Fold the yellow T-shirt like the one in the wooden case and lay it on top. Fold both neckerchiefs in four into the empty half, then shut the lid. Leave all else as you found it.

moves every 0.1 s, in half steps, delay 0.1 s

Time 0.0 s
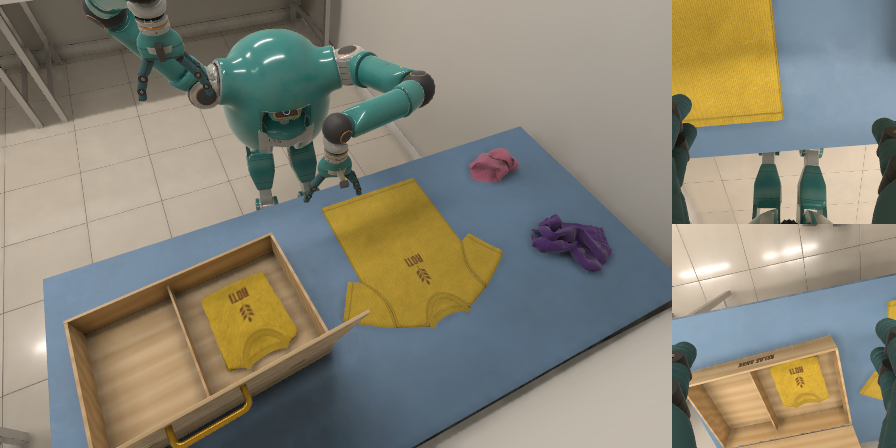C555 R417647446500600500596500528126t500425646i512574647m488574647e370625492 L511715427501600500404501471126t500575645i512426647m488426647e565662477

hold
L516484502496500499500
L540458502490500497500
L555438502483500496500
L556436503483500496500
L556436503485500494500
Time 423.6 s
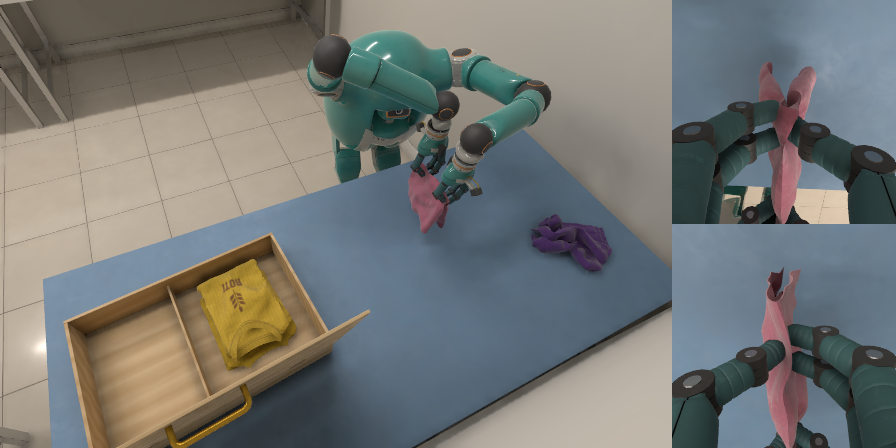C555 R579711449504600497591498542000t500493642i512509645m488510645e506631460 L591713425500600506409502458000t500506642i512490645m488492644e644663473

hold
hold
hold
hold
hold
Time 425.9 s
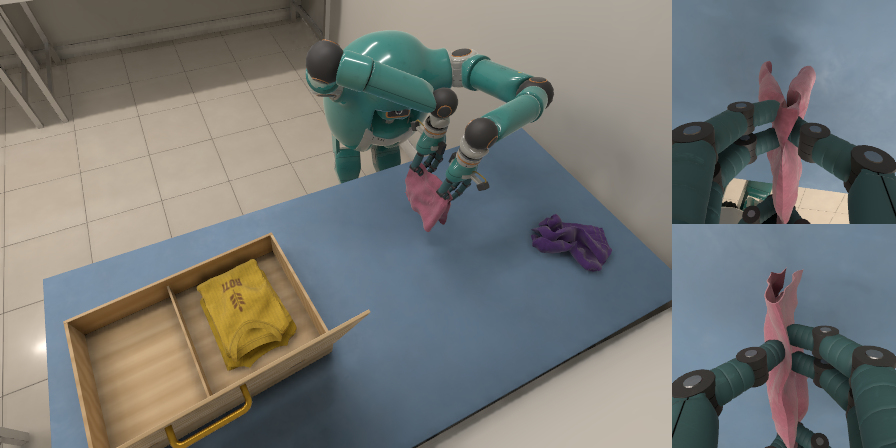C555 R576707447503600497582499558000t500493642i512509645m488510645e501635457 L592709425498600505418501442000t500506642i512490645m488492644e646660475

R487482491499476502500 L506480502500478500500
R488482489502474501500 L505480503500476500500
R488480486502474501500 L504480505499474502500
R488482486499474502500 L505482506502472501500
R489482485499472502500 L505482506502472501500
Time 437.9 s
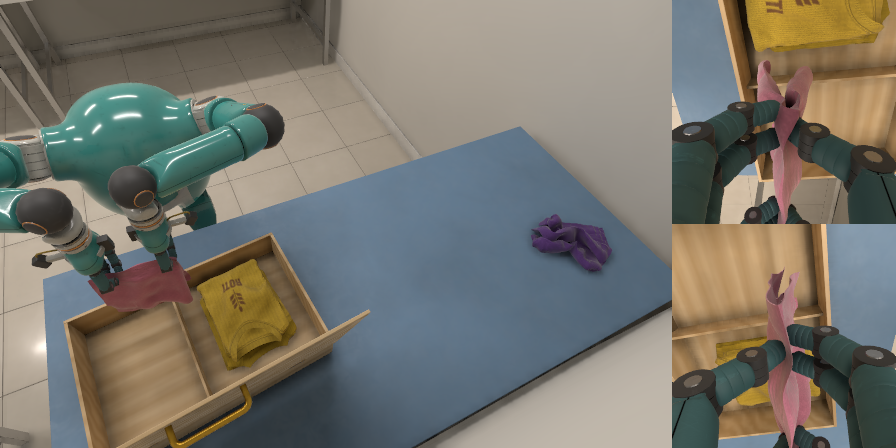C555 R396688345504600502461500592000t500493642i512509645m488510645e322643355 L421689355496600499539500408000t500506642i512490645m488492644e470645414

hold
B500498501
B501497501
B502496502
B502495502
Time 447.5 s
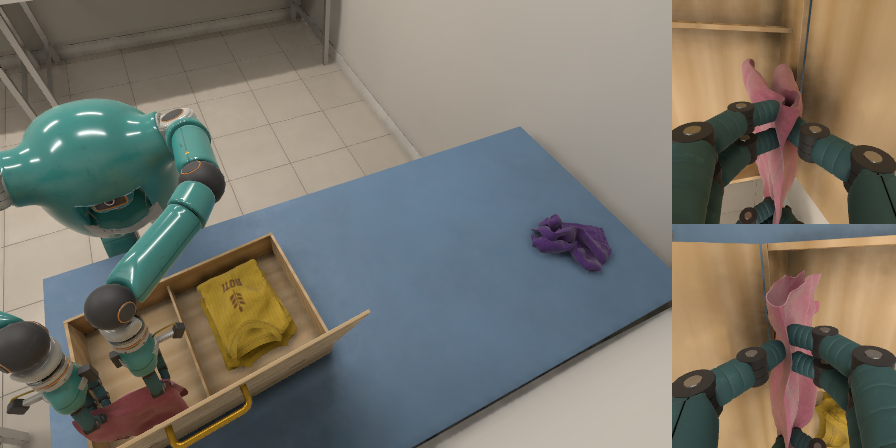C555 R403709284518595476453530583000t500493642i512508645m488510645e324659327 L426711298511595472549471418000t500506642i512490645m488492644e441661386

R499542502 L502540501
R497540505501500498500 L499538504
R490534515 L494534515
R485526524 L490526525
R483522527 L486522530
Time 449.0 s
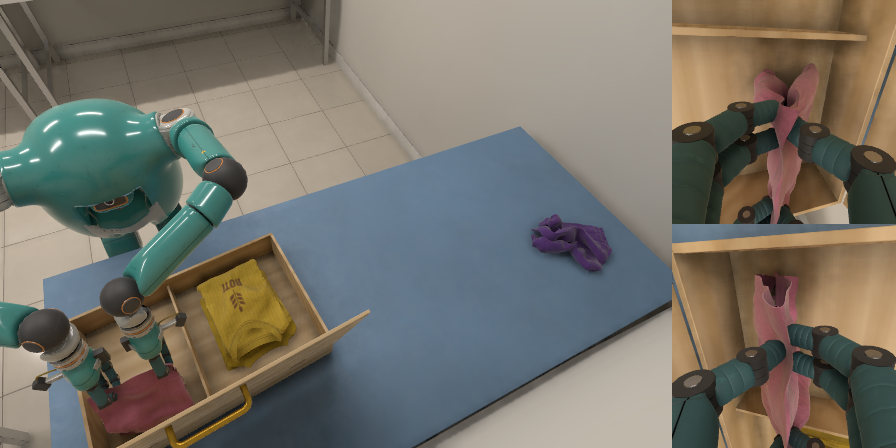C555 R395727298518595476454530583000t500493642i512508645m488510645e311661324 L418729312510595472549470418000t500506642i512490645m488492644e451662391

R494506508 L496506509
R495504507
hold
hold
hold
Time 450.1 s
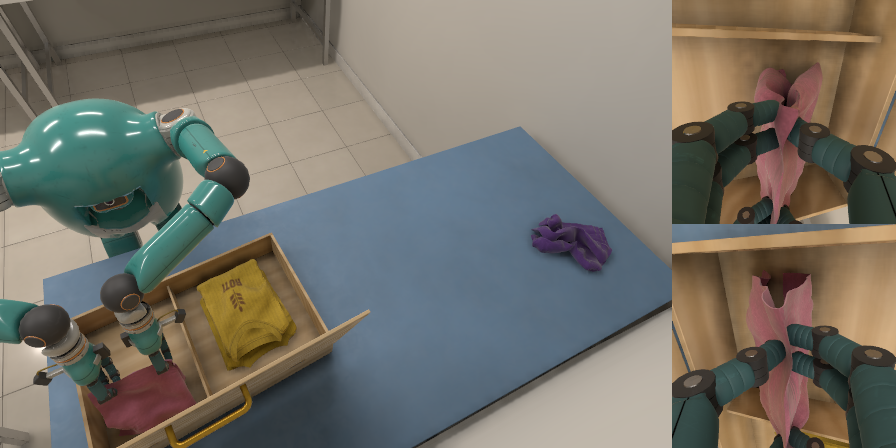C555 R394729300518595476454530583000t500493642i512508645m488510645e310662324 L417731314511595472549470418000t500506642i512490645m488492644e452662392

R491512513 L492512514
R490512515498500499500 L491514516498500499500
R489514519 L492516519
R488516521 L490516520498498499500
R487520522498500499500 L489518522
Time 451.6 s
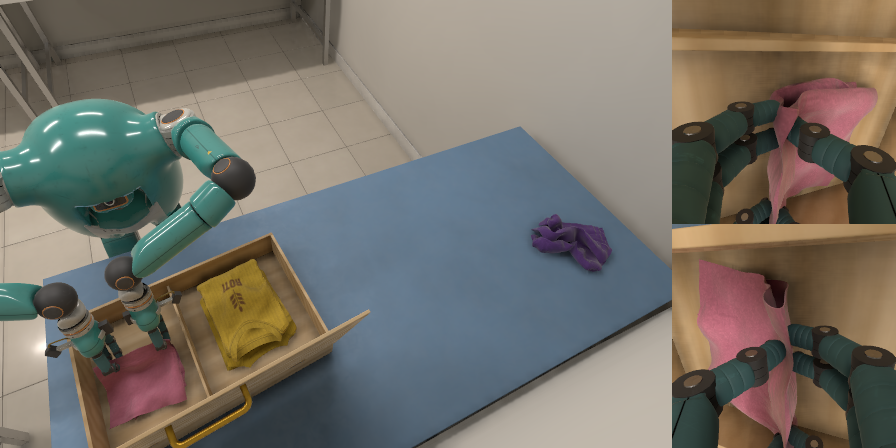C555 R384744317520594472454534582000t500493642i512508645m488510645e303664323 L408746331513594468548466419000t500506642i512490645m488492644e454663393

R486518520 L488520521e495500497
R489516519 L492518519e501506498
R490516517 L493516517e501506498
R492514514 L492512514
R492514511 L493512513
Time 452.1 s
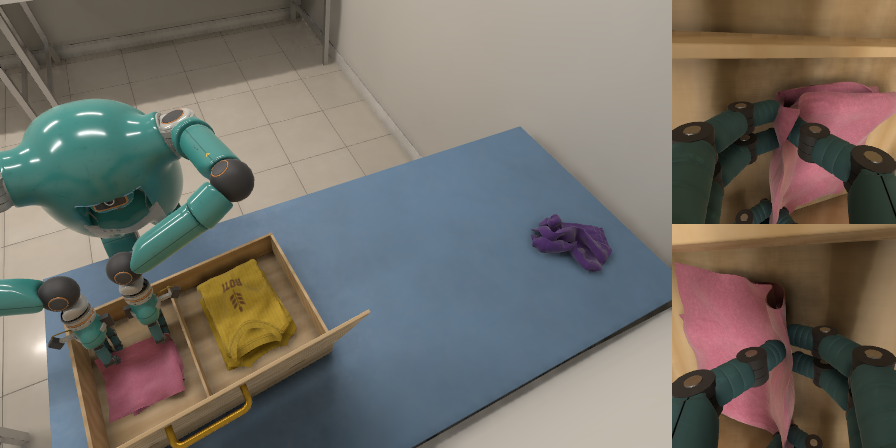C555 R381749322520594472454534582000t500493642i512508645m488510645e302666322 L405751336513594468548466419000t500506642i512490645m488492644e454664392

R494508508 L496510509
R497506505 L498508506
R498504503
L499502502
hold
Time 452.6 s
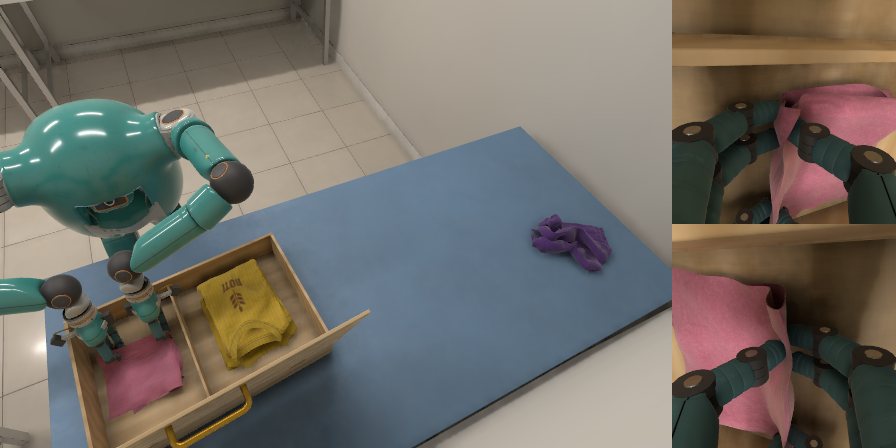C555 R380751324520594472454534582000t500493642i512508645m488510645e302666322 L404753338513594468548466419000t500506642i512490645m488492644e453665392

hold
hold
R499498502502500501500t500520488i500483491m500481491 L500498500502500501500t500480488i500518491m500516492
R498498503506500502500t500517491i500485493m500484493 L499498502505500503500t500482490i500517492m500515493
R498498503508498503500t500512495i500490496m500489496 L499498504507500505500t500487494i500513495m500510496
R498500503508498506500t500509496i500492496m500490496 L499498504508500506500t500499500i500503499m500501500
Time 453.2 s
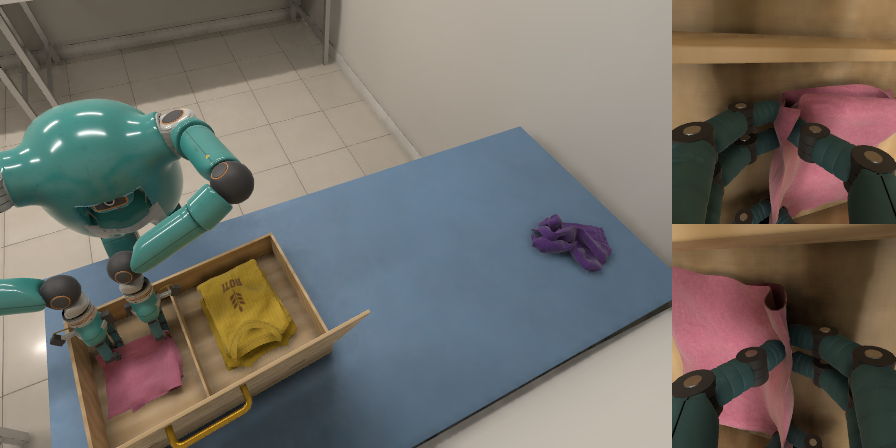C555 R380751325519595476453530583000t500492643i512508645m488510646e302666322 L403752339511595471549470418000t500506642i512490645m488492645e454665392

R498498503508500506500t500506498i500495498m500494498 L498498503508500506500t500508503i500496501m500495502
R498498503508500503500t500497501i500502500m500501500 L498500503507500505500t500511503i500493502m500492502
R498498503508500503500t500491502i500507501m500506501 L497500505508500503500t500512502i500492501m500491501
R498500503507500505500t500490502i500507501 L497498505508500503500t500506501i500495501m500495501
R498500503507500505500t500490502i500508501m500508501 L498498503507500505500t500504500i500497500m500496500
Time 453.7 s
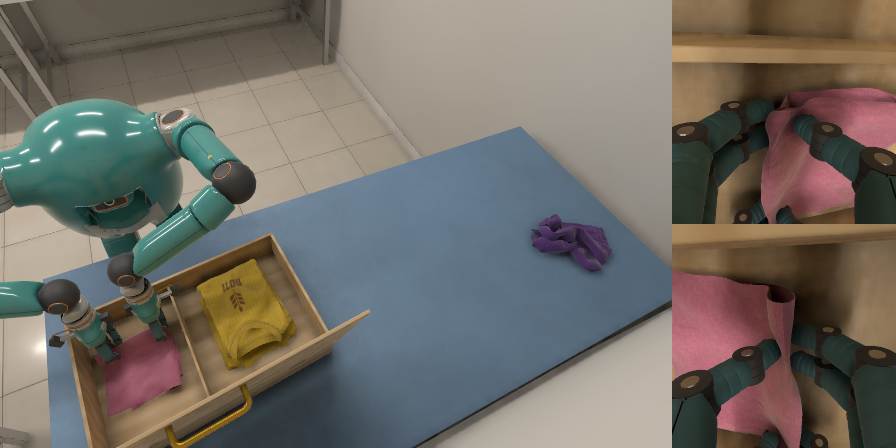C555 R379750326515597483452522585011t500486645i512514646m488514646e302666322 L402752340507597478550478416018t500518646i512483647m488483647e455666392

R498498503508500506500m500505500 L499500504508500506500t500503500i500496500m500496500
R498498503509500504500t500495500i500505500m500505500 L498500503508502506500
R499498504508500503500 L498498503509502504500
R498496503510500507500 L498494503511500505500
R498494503513500509500 L498492503514500508500t500501500
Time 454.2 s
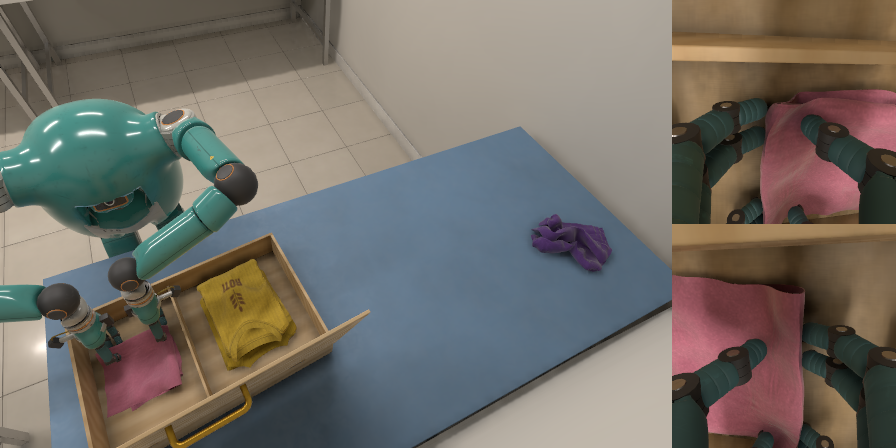C555 R378750327510599491451513586025t500478645i512520646m488520647e303666322 L402752341502599487550487414024t500521646i512480647m488480647e455667392

R498492503516500509500 L499490504516500509500
R498490503516498509500e509494501 L498490503516502509500
R498490503516498509500 L498492503513502509500
R499490502516500509500 L498490503515500510500m500499500
R498494503515500510500 L499492504516500509500
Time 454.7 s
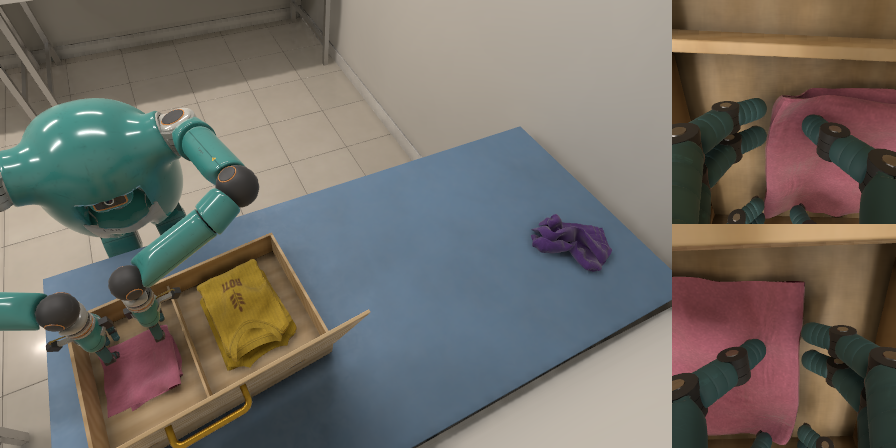C555 R377747328501600506450496586026t500478645i512521646m488521647e305666322 L401749342493600501550504413025t500522646i512479647m488479647e456669392

R499490502514500508500 L499490502514502508500
R499484502509500504500 L499484502510502507500
R498480503505500503500 L498480503505500503500
R498476503 L498478503
R499478502502500501500 L498476503503500500500
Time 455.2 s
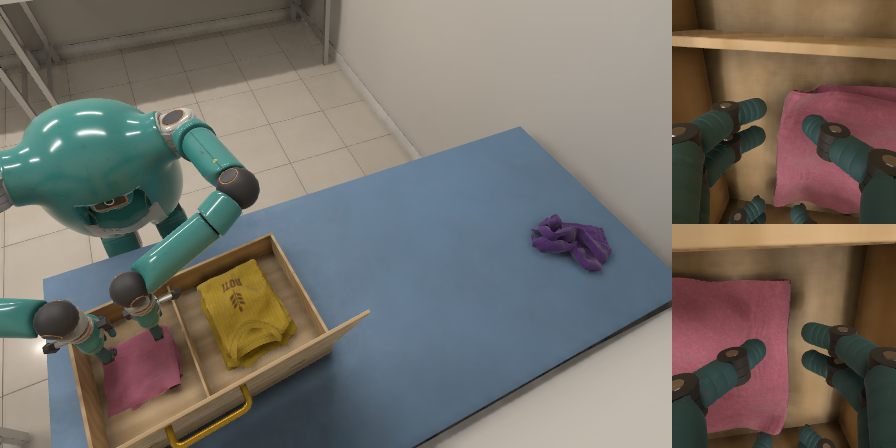C555 R377743329497599513450487586026t500478645i512521646m488521647e306666322 L401745343489599509549513414026t500522646i512479647m488479647e456670392

R499478502502500501500 L499476502
R499476502502500501500 L499476502502500501500
R501468498 L502470501
R502462497498500499500 L502464497498500499500
R502460497497500498500 L502460494497500498500
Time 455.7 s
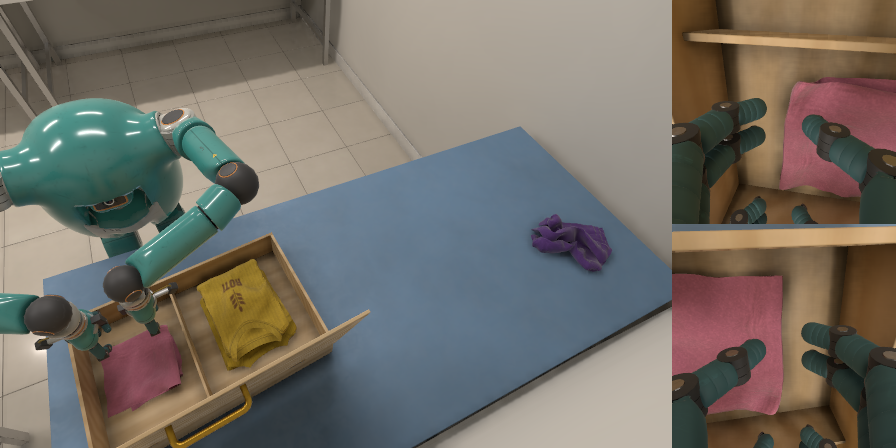C555 R377735329497599514450486586026t500478645i512521646m488521647e305663323 L401737343489599510549514414026t500522646i512479647m488479647e456666393

R502460497497500498500 L501458496497500498500e496470509
R503460495497500498500e494478508 L502458497497500498500
R502460494496500499500t500496500i500504500m500504500 L505460496497500498500t500504500i500496500m500497500
R499462487496500499500 L511462495497500498500
R495470479496500499500t500496500i500504500m500504500 L519470494497500498500m500497500
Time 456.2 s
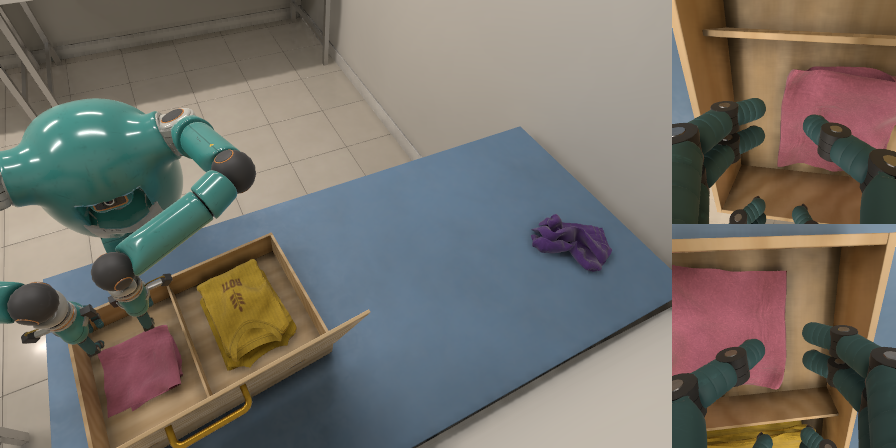C555 R377724328498599510450490586031t500475645i512523646m488523647e304657325 L402726342491599506549510414031t500525646i512477647m488477647e455659395

R493472475t500496500i500505500m500505500 L520470492497500498500t500504500i500495500m500495500
R493472475497500500500t500496500 L523470492498500496500m500496500
R493470475496500499500t500494500i500506500m500506500 L523470492498500496500t500506500i500494500m500494500
R493470475496500499500t500496500 L522472493t500503500i500497500m500497500
R493472475t500494500i500506500m500506500 L522472493498500496500t500506500i500494500m500494500
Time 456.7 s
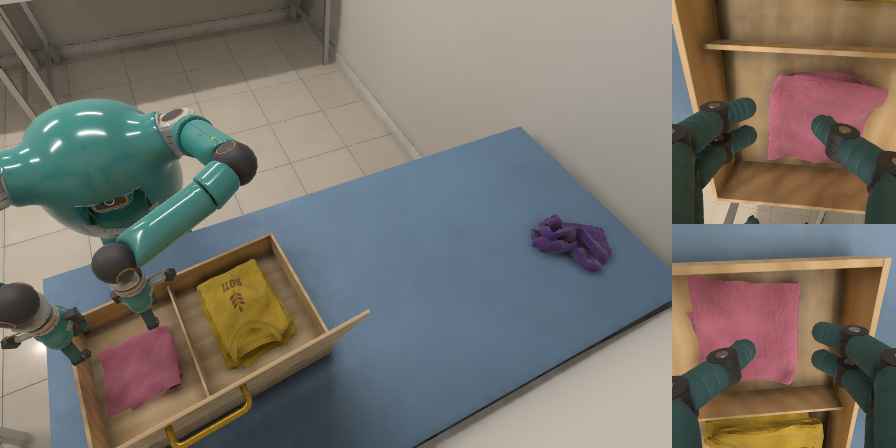C555 R375716321499600507450494586044t500469645i512530646m488530647e301655326 L408718340493600504549507413043t500531646i512471647m488471647e456656398

R493472475497500500500t500496500 L523472492t500503500i500497500m500497500
R494470474496500499500t500494500i500506500m500506500 L521470491498500496500t500507500i500493500m500493500
R493472475496500499500t500496500i500504500m500504500 L522470493t500503500i500497500m500497500
R493472475496500499500t500493500i500507500m500507500 L522470493498500496500t500508500i500492500m500492500
R491472474496500499500t500496500i500504500m500504500 L523472492t500503500i500497500m500496500
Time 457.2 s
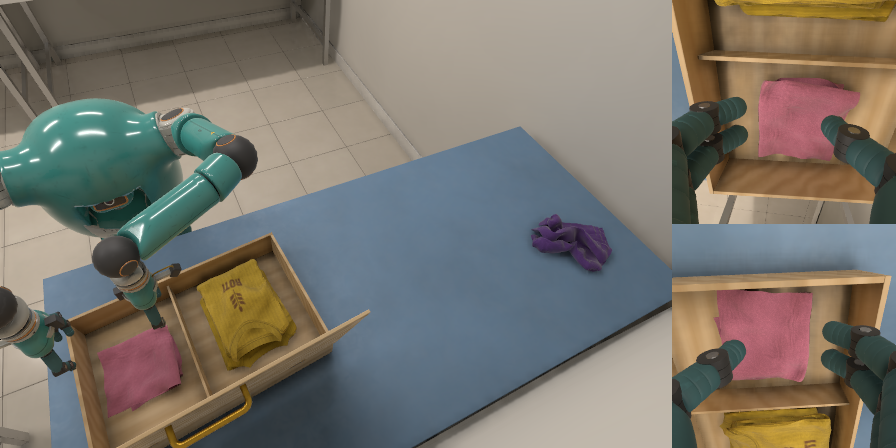C555 R373708314500600504450497586058t500461645i512537646m488537647e300653327 L414710338497600502550504413056t500537646i512464647m488464647e456653399

R491470474t500493500i500507500m500507500 L521470491497500498500t500508500i500492500m500492500
R493470475497500500500t500497500i500504500m500504500 L522470493498500496500t500503500i500496500m500497500
R495472477496500499500t500493500i500508500m500508500 L522470493498500496500t500508500i500492500m500492500
R493474478496500499500 L520474492
R494484484i500504500m500504500 L513484495498500499500
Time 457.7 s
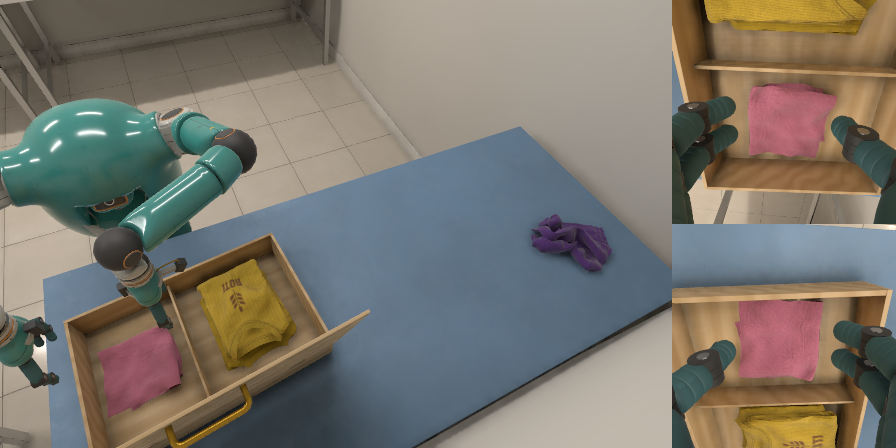C555 R371701307500600501450500586076t500453645i512546647m488546647e300651328 L420702335499600500550501413075t500547646i512455647m488455647e456650401

R499494494
L500500500
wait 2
B500501500
B500502500
B500504500
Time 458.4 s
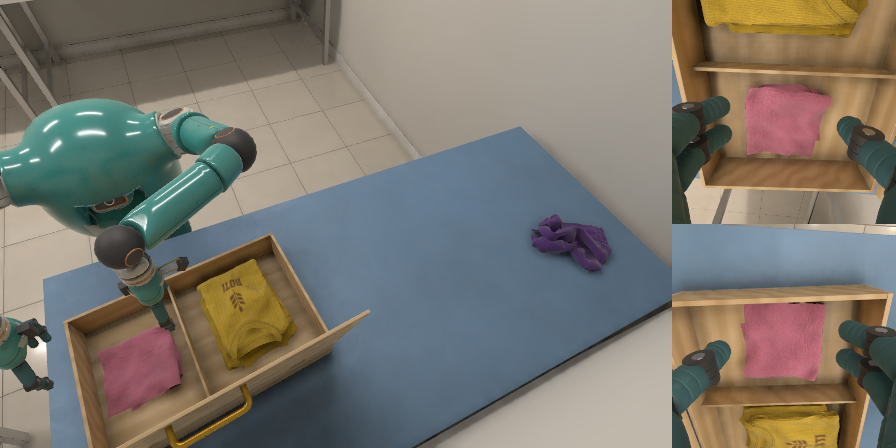C555 R371700307500600500450500586078t500452645i512547646m488547647e300651328 L421701335500600500550500413078t500548646i512453647m488453647e456650401

B501505500
B501507501
B501508501
B501510501
B501511500
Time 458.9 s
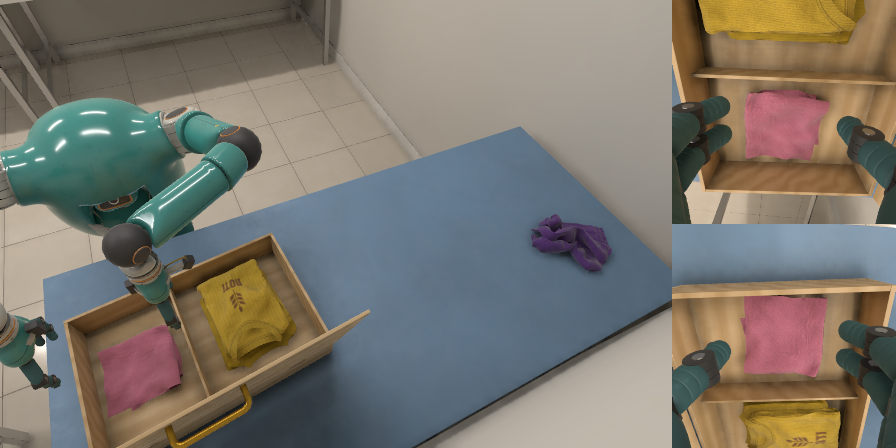C555 R375700308500600500450500586078t500452645i512547646m488547647e304651330 L425701337500600500550500413078t500548646i512453647m488453647e460650403

B501513500
B501514501
B502516501
B502517501
B502518501
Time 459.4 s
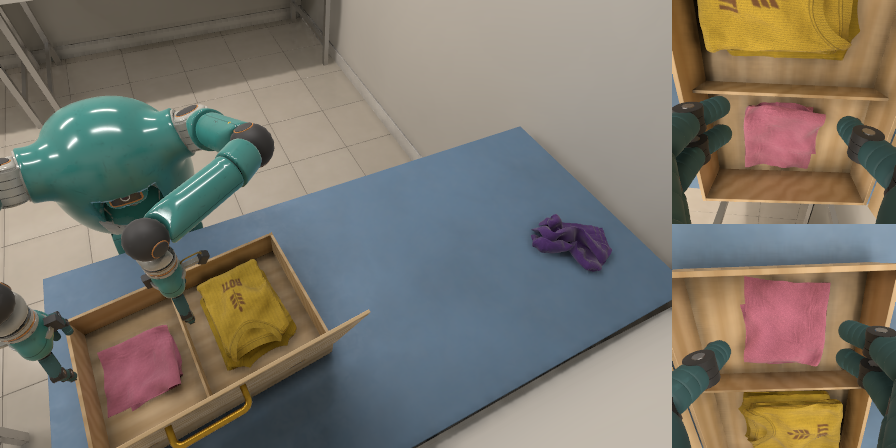C555 R382700311500600500449500586078t500452645i512547646m488547647e312651333 L432701340500600500550500413078t500548646i512453647m488453647e467650406

B502520502
B502521502
B502522501
B502524501
B502525501
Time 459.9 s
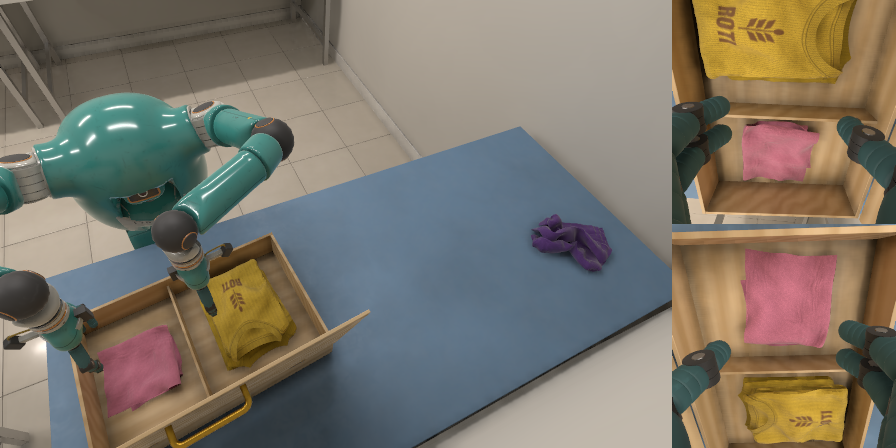C555 R393700315500600500449500586079t500452645i512547646m488547647e324651337 L443701345500600500551500414078t500548646i512453647m488453647e479650411

B503526502
B503527502
B503529502
B503530502
B503531502
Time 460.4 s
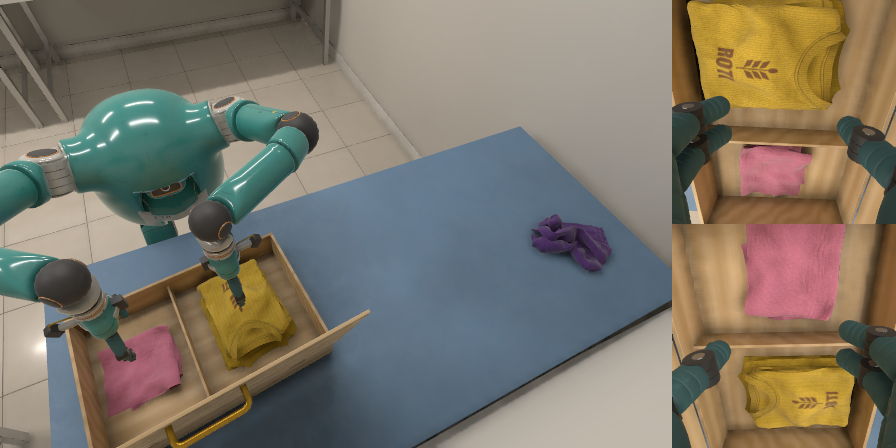C555 R408700321500600500448500586079t500452645i512547646m488547647e339651342 L458701351500600500551500414078t500548646i512453647m488453647e493650418

B503531502
B503532502
B503533502
B503535502
B504536502
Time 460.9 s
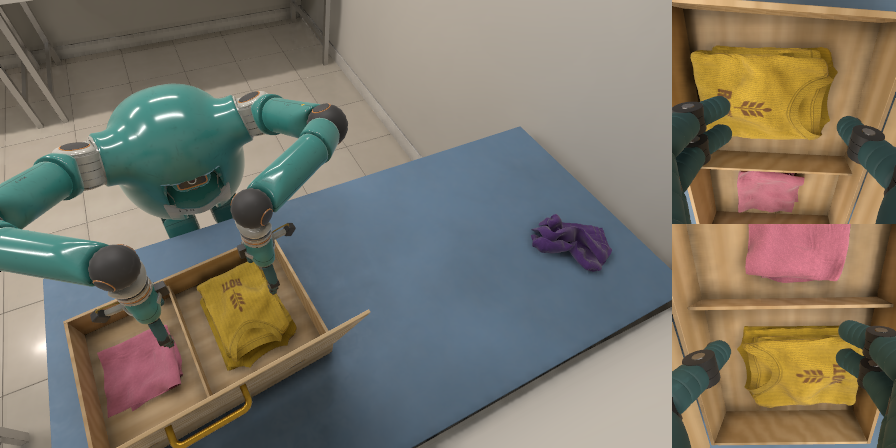C555 R425700329500600500448500585079t500452645i512547646m488547647e356651349 L475701358500600500552500414078t500548646i512453647m488453647e510650426

B504536502
B503536502
B503537502
B504538502
B504539503
